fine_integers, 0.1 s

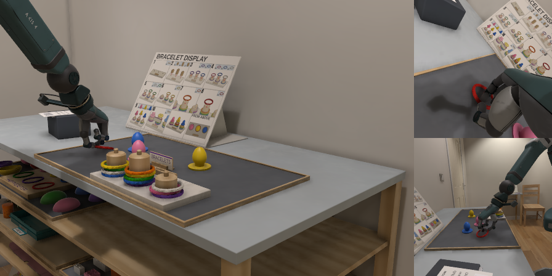R 331 439 822, 0 0 -100, 55 84 0, 0, tips 18 37 105, 19 54 107, 6 44 66. Base. Camera 551 -781 1135, 7 97 -23, 100 -7 0
33137,43927,82218,9007,30081,27,0,1761,3687,10519,1884,5416,10742,617,4405,6623,0,0,0

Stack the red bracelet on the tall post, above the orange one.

33813,42068,83635,9557,29946,-183,0,1761,3937,10519,1875,5240,10598,614,4402,6470,5,-1,3
